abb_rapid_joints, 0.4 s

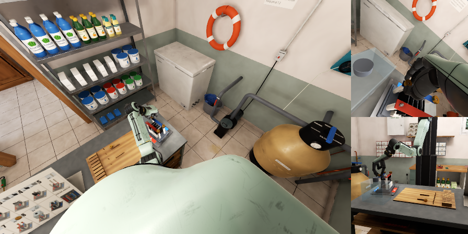R joints 17 24 83 -34 -92 64, 622 -276 161, 1 0 -100, 6 -100 0, 14, tips 19 40 148, 31 74 149, 7 71 148, -13 51 67. Torso joints 831. Base. Camera 83 -48 940, 43 -39 -82, -67 -74 0
MoveAbsJ [16.9,23.9,82.8,-34.1,-91.5,64.2], vmax, fine, tool0;
g_MoveTo 13.8;
Set_thumb [19.1,39.7,148.1];
Set_index [30.5,73.7,149.4];
Set_middle [7.5,71.5,148.4];
Set_ring [-13.3,50.6,67.4];
Set_torso [830.6];
Set_base [0.0,0.0,0.0];

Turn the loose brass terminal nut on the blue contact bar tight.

MoveAbsJ [15.2,32.3,69.0,-38.1,-103.1,88.2], vmax, fine, tool0;
g_MoveTo 0.4;
Set_thumb [22.5,57.7,142.1];
Set_index [29.5,65.3,146.6];
Set_middle [7.2,64.3,145.2];
Set_ring [-13.3,50.2,68.2];
